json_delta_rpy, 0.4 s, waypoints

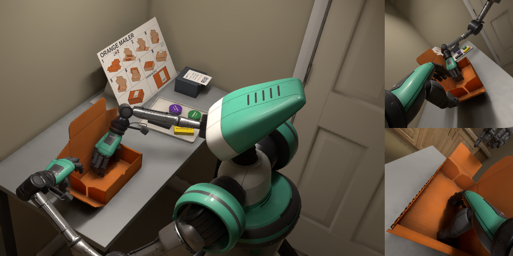R 573 -32 816, 2 1 -100, 0 100 1, 83, tips 16 -4 124, 21 94 126, 4 94 125, -12 97 122, -27 95 107. L 536 205 961, 6 -45 -89, -11 89 -45, 62, tips 15 -8 125, 21 -85 126, 4 -86 125, -12 -86 122, -28 -86 109. Base. Camera -243 1056 2158, 32 -70 -64, -86 -50 12

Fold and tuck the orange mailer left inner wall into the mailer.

{"right": {"position": {"x": 0.1, "y": -2.3, "z": -16.7}, "rotation": {"roll": -0.6, "pitch": 0.6, "yaw": -0.1}, "grip": 0.85, "thumb": {"thumb_x": -0.1, "thumb_y": 2.8, "thumb_z": 0.4}, "index": {"index_x": 0.2, "index_y": 1.0, "index_z": -0.2}, "middle": {"middle_x": -0.7, "middle_y": 1.0, "middle_z": 1.0}, "ring": {"ring_x": 0.0, "ring_y": 0.1, "ring_z": 0.0}, "little": {"little_x": -0.3, "little_y": 1.6, "little_z": -0.2}}, "left": {"position": {"x": -2.7, "y": 44.1, "z": -19.0}, "rotation": {"roll": 1.0, "pitch": 0.1, "yaw": 2.5}, "grip": 0.56, "thumb": {"thumb_x": 0.0, "thumb_y": -7.3, "thumb_z": 0.0}, "index": {"index_x": 0.0, "index_y": 3.9, "index_z": 0.0}, "middle": {"middle_x": 0.0, "middle_y": 2.8, "middle_z": 0.0}, "ring": {"ring_x": 0.0, "ring_y": 1.9, "ring_z": 0.0}, "little": {"little_x": 0.1, "little_y": 0.2, "little_z": 0.0}}, "base": {"forward": 0.0, "left": -0.1, "turn_left": 0.0}}
